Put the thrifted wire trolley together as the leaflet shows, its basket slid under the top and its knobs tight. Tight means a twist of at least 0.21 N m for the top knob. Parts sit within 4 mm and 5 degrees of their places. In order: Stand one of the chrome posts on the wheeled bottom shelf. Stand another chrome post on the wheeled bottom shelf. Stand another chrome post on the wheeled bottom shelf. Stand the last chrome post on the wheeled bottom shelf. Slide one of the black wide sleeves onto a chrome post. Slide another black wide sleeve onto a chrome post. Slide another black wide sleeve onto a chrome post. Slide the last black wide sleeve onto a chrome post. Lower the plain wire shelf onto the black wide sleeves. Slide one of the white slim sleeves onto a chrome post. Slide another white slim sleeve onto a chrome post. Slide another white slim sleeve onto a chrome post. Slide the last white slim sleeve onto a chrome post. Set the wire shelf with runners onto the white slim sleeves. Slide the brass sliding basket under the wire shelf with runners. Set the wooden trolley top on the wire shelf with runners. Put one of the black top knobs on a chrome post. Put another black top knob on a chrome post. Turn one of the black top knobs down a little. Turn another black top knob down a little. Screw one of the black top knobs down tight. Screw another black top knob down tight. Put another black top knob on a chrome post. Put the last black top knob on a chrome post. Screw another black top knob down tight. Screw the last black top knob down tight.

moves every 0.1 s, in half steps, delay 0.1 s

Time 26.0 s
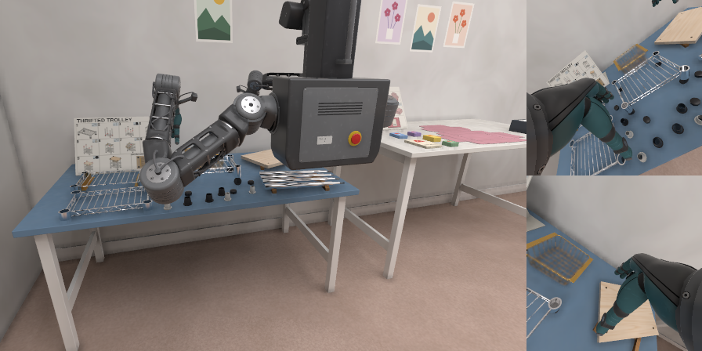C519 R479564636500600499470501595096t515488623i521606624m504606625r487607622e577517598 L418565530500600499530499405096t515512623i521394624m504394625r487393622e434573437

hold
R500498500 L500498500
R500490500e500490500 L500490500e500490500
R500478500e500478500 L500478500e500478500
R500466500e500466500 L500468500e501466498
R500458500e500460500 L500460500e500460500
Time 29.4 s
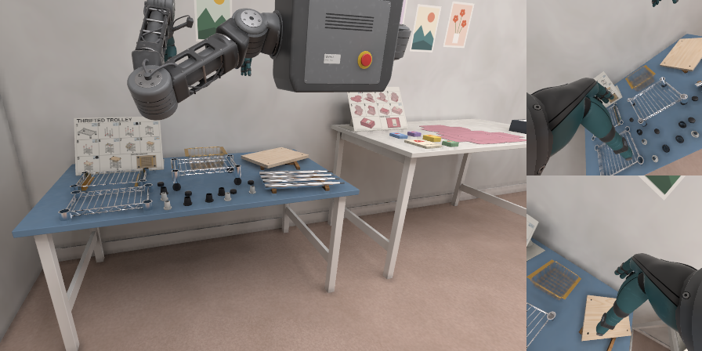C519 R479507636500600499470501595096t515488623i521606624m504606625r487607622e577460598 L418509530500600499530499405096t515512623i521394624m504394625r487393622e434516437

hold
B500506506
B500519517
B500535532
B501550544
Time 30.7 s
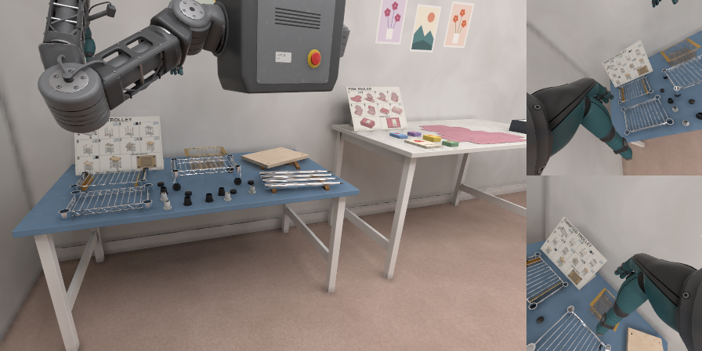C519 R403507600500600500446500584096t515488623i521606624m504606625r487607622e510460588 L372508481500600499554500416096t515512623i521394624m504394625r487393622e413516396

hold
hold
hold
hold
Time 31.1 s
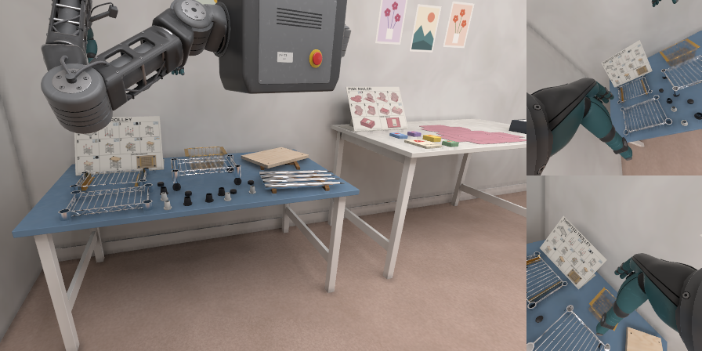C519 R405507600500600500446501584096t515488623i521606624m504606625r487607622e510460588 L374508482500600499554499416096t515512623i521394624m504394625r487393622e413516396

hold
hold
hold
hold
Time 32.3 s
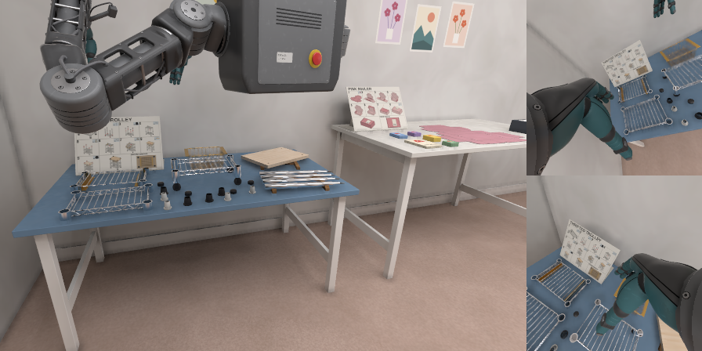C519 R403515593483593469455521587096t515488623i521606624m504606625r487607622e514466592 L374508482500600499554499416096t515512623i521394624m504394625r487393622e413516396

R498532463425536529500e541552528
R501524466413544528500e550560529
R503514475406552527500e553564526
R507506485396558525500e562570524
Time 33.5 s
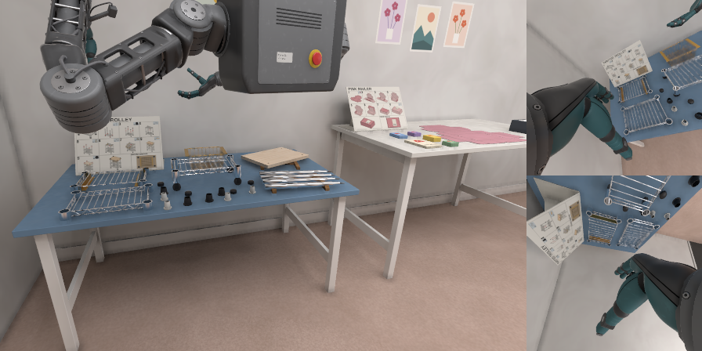C519 R413518606405470509470579447096t515488623i521606624m504606625r487607622e553503601 L374508482500600499554499416096t515512623i521394624m504394625r487393622e413516396

R619582611360578508500
R634598601363578508500
R644608586367578509500
R653616569371580511500e597514462
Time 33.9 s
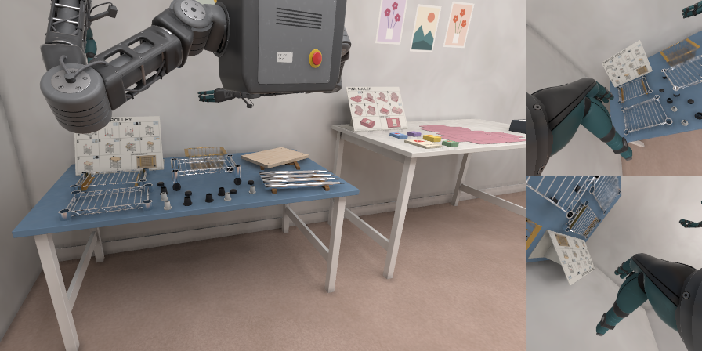C519 R438537630430509570430509429096t515488623i521606624m504606625r487607622e573511596 L374508482500600499554499416096t515512623i521394624m504394625r487393622e413516396

R659618549380582511500e591504462
R662616529388584511500e585494462
R661610511397584511500e580488462
R659602494406582510500e573480463
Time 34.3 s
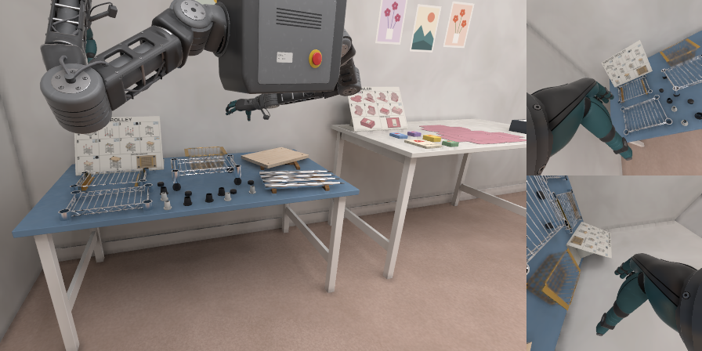C519 R472562639469567567406466491096t515488623i521606624m504606625r487607622e592513589 L374508482500600499554499416096t515512623i521394624m504394625r487393622e413516396

R653592480415582507500e566474467
R645580468426580505500
R635566461435576502500
R624556455443572499500
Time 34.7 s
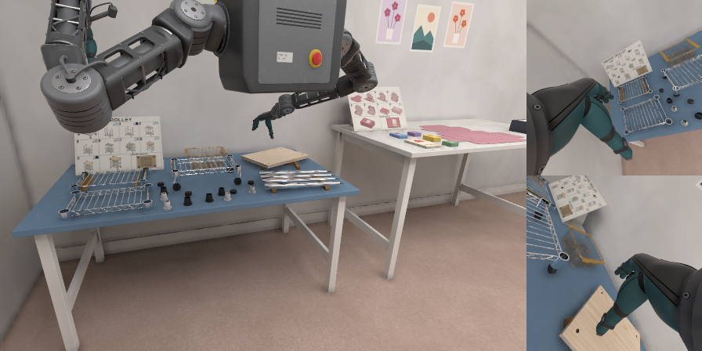C519 R503581633493595529423476559096t515488623i521606624m504606625r487607622e606508582 L374509482500600499554499416096t515512623i521394624m504394625r487393622e413516396

R614544454452566496500
R600534453459560495500
R586526456466552494500
R571520462473544493500
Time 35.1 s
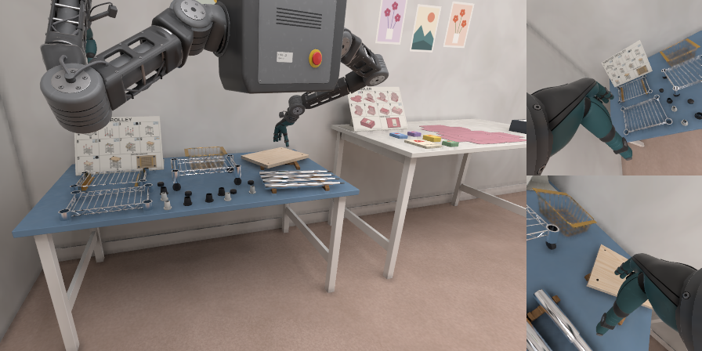C519 R525590623501600497457503590096t515488623i521606624m504606625r487607622e614501577 L374508482500600499554499416096t515512623i521394624m504394625r487393622e413516396

R559514466480536494500
R546508472486528494500
R531506481490520496500
R517504489493510496500
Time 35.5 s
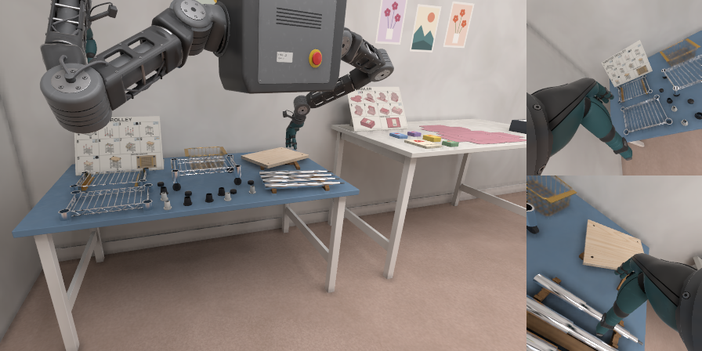C519 R537593616503599484480517597096t515488623i521606624m504606625r487607622e617496576 L374508482500600499554499416096t515512623i521394624m504394625r487393622e413516396

R507502496496504499500
hold
hold
R499522499503500500500t500505501i500495501m500494500r500494500
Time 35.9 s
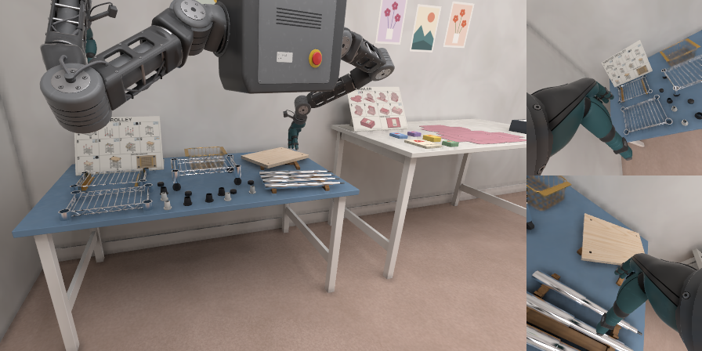C519 R538593614503598481484519597096t515488623i521606624m504606625r487607622e617495575 L374508482500600499554499416096t515512623i521394624m504394625r487393622e413516396

R499546496506500500500t500512501i500488501m500488500r500488500
R500562492507500502500i500486501m500488500r500488500
R502558493507500502500t500513500i500488500m500488500r500488500
R501538499t500512500i500489500m500488500r500488500
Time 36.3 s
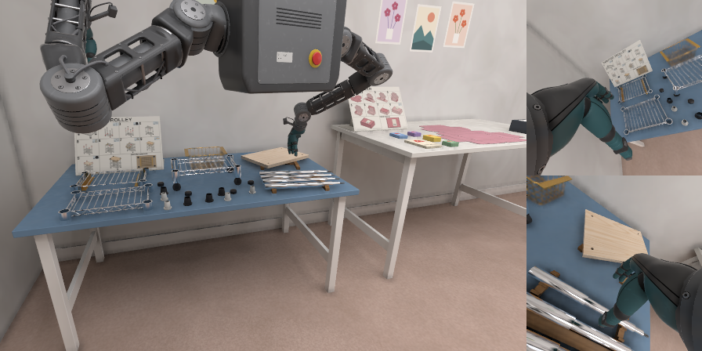C519 R538602614503599484484516597079t515499624i521592626m504595625r488595622e616500575 L374508482500600499554499416096t515512623i521394624m504394625r487393622e413516396

Rt500513500i500489500m500488500r500488500
Rt500513500i500489500m500488500r500488500
Rt500511500i500489500m500488500r500488500
Rt500503500i500498500m500499500r500494500
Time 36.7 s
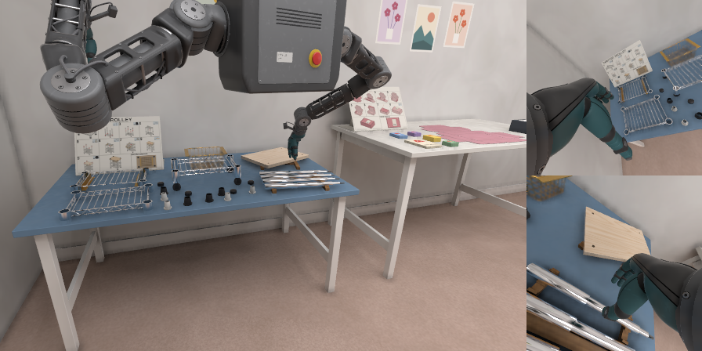C519 R538605614502599486484515598049t515515624i521579626m504580625r488580622e615503575 L374508482500600499554499416096t515512623i521394624m504394625r487393622e413516396

Rt501515498i500491499m500496499r500495500
Rt500502500i500497500m500497500
Rt500499500i500499500m500498500
Rt500510498i500493499m500495500
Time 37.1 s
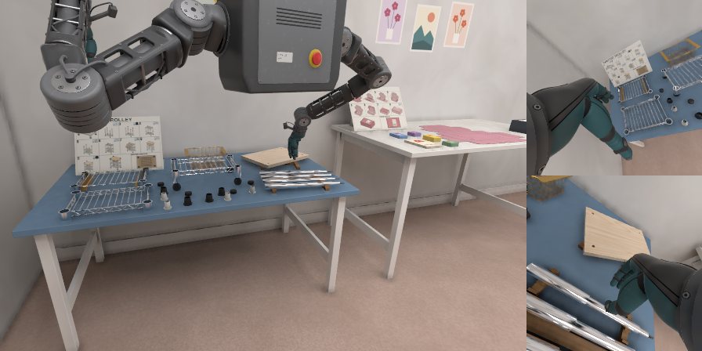C519 R538605614502599486484515598034t515524624i521571625m504574625r488573622e615503575 L374508482500600499554499416096t515512623i521394624m504394625r487393622e413516396

Rt500499500i500501500m500498500
Ri500501500
Rm500501500
hold
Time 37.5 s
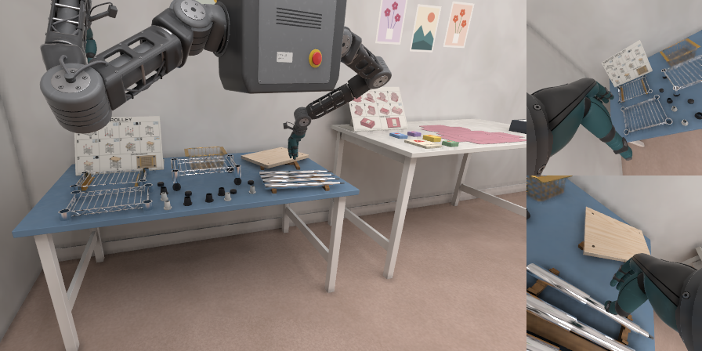C519 R538605614502599486484515598034t515523624i521572625m504572625r488573622e615503575 L374508482500600499554499416096t515512623i521394624m504394625r487393622e413516396

hold
R499510499
R499524496
R494546491
R492560489
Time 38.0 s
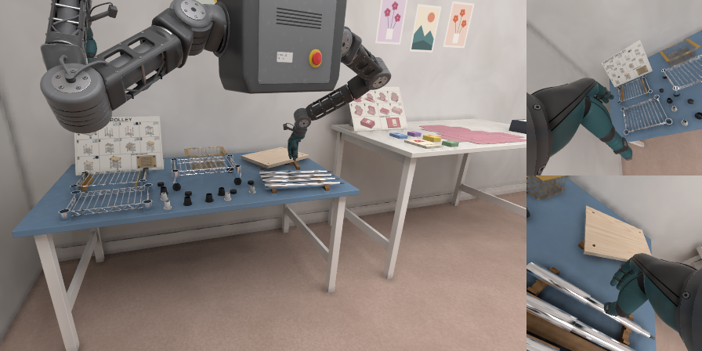C519 R538607614502599486484515598036t515521624i521572625m504573625r488573622e614504575 L374508482500600499554499416096t515512623i521394624m504394625r487393622e413516396

R490566487
R493562487
R497550491
R497538494
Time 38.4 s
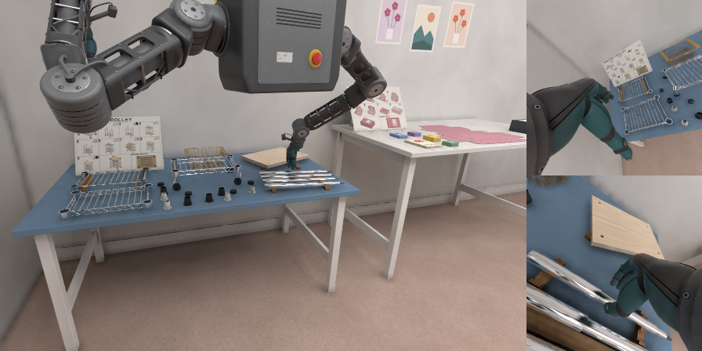C519 R536619611503599485484515598036t515521624i521572625m504573625r488573622e611513573 L374508482500600499554499416096t515512623i521394624m504394625r487393622e413516396

R500524497
R501516499
hold
hold
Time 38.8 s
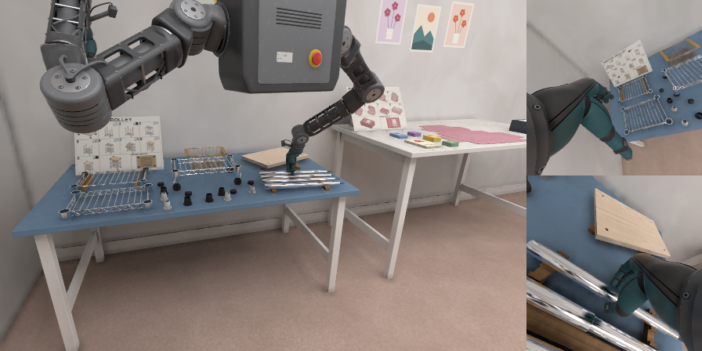C519 R536625610502599485484515598036t515521624i521572625m504573625r488573622e609517572 L374508482500600499554499416096t515512623i521394624m504394625r487393622e413516396

R500500500
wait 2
Rt500505500i500495500m500495500r500495500
hold
Ri500495500r500495500
Rt500503500i500495500m500495500r500495500
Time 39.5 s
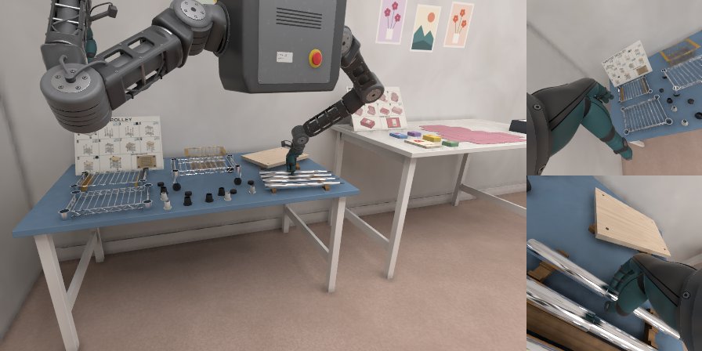C519 R536626610502599486484515598029t515525624i521569625m504569625r488569622e609517572 L374508482500600499554499416096t515512623i521394624m504394625r487393622e413516396

Rt500503500i500495500m500495500r500495500
Rt500503500i500495500m500495500r500495500
Rt500503500i500495500m500495500r500495500
Rt500499500i500495500m500495500r500495500
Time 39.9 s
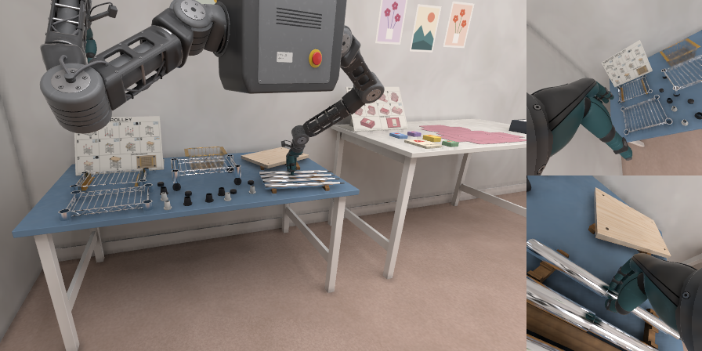C519 R536626610502599486484515598021t515527624i521563625m504563625r488563622e609517572 L374508482500600499554499416096t515512623i521394624m504394625r487393622e413516396

Ri500495500m500495500r500495500
Rt500506499i500497499m500499499r500499499
Rt501517496i500494497m500499498r500498499
R500500497500502500500t502525492i499490495m500496497r500497499
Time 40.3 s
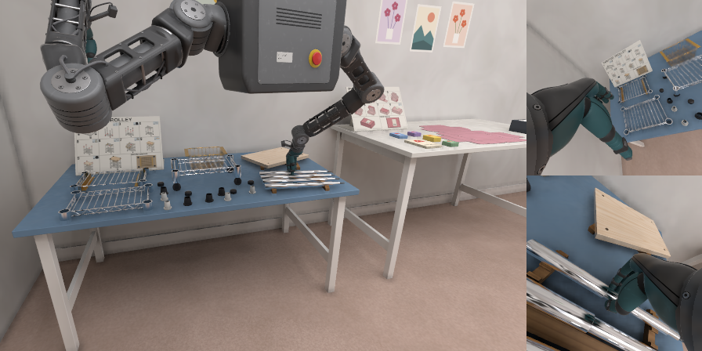C519 R536626611502599486484514598018t515526624i521559626m504560626r487559622e609517572 L374508482500600499554499416096t515512623i521394624m504394625r487393622e413516396

Rt502525491i499488495m500494497
Ri499486496m500493498r501495498
Rt503523492i499486495
hold
